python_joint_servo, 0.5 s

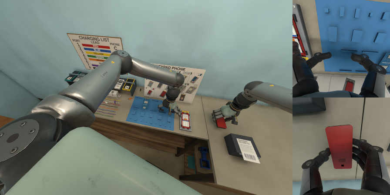R joints 96 28 -126 66 -60 17 27, 648 -281 63, 1 0 -100, -24 97 0, 50, tips 0 -35 145, 23 33 146, 0 33 146, -23 33 146. L joints 89 16 -111 85 -69 0 83, 547 74 48, 1 0 -100, -25 97 0, 46, tips 0 33 129, 23 -102 129, 0 -31 131, -23 -101 131. Torso joints 766. Base. Head 27 50. Camera 131 39 688, 57 29 -77, 45 -89 0
right.servo_j([1.670, 0.485, -2.198, 1.154, -1.048, 0.296, 0.478])
right.gripper.move(0.050)
right.move_thumb(0.000, -0.035, 0.145)
right.move_index(0.023, 0.033, 0.146)
right.move_middle(0.000, 0.033, 0.146)
right.move_ring(-0.023, 0.033, 0.146)
left.servo_j([1.551, 0.279, -1.932, 1.477, -1.204, 0.000, 1.453])
left.gripper.move(0.046)
left.move_thumb(0.000, 0.033, 0.129)
left.move_index(0.023, -0.102, 0.129)
left.move_middle(0.000, -0.031, 0.131)
left.move_ring(-0.023, -0.101, 0.131)
torso.move(0.766)
base.move(0.000, 0.000, 0.000)
head.move(0.466, 0.873)

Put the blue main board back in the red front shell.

right.servo_j([1.674, 0.487, -2.197, 1.157, -1.051, 0.297, 0.478])
right.gripper.move(0.035)
right.move_thumb(0.000, -0.003, 0.135)
right.move_index(0.023, 0.014, 0.141)
right.move_middle(0.000, 0.014, 0.141)
right.move_ring(-0.023, 0.015, 0.141)
left.servo_j([1.592, 0.542, -1.991, 1.559, -1.160, 0.011, 1.257])
left.move_thumb(0.000, 0.032, 0.129)
left.move_ring(-0.023, -0.104, 0.128)
torso.move(0.764)
head.move(0.465, 0.872)
